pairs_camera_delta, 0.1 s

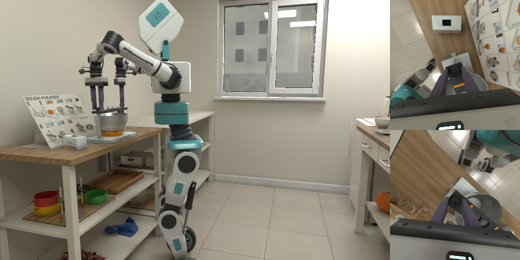R -460 -163 1867, -1 99 16, 25 16 -96, 40. L -535 -124 1631, 1 99 16, -88 -7 47, 40. Base. Camera 1189, 0 -99 -16

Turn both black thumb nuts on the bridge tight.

R: position x=+0 y=+0 z=+0 rotation rx=+0.4 ry=-26.2 rz=-4.2 | L: position x=-1 y=+0 z=+0 rotation rx=-0.1 ry=-26.2 rz=-4.2
